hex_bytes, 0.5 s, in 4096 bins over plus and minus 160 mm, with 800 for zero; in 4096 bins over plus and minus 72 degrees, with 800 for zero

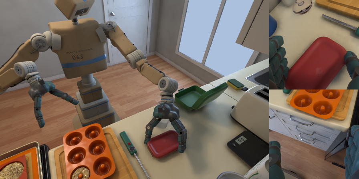R -390 575 532, 58 69 -44, -63 3 -77, 156, tips 0 -96 181, 43 93 184, 14 93 184, -14 93 184, -43 93 184. L 142 614 382, -9 68 -73, -90 26 35, 136, tips 0 83 181, 43 -79 184, 14 -79 184, -14 -79 184, -43 -79 184. Camera 660, 1 63 78, 100 -1 0

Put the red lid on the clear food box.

7FF8017FF8008008000008008008008008008008008008008008008008008008009D274F5E88F97AB705399800800800800800800800800800800800800800800800
